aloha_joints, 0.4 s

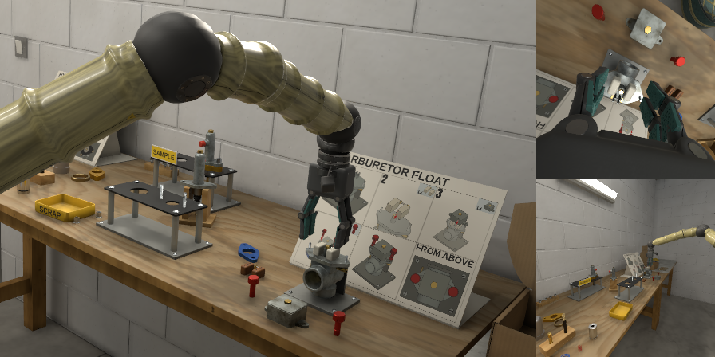R joints 129 20 34 72 -41 -70 -4, 909 -211 154, 1 0 -100, -47 88 0, 64. Torso joints 563. Base. Camera 117 -1130 595, 55 79 -27, 83 -55 9
[2.244, 0.357, 0.593, 1.264, -0.712, -1.229, -0.065, 0.57, 0.563, 0.000, 0.000, 0.000]

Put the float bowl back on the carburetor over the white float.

[2.282, 0.535, 0.692, 1.520, -0.911, -1.215, -0.733, 0.65, 0.563, 0.000, 0.000, 0.000]
